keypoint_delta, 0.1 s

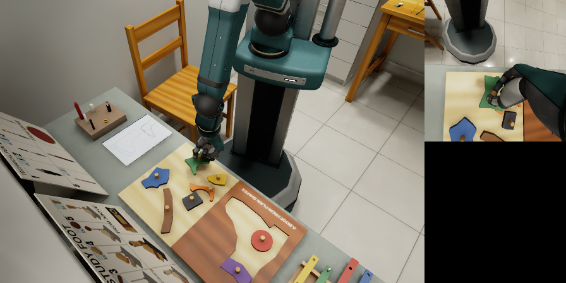R -44 738 583, -60 80 -7, 79 60 9, 0, tips 17 38 123, 18 60 108, 6 43 74. Base. Camera 814, 0 75 66, 100 0 0

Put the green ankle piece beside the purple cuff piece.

R501500498495497502503503503t500503499i500499500m500500501 B500500500
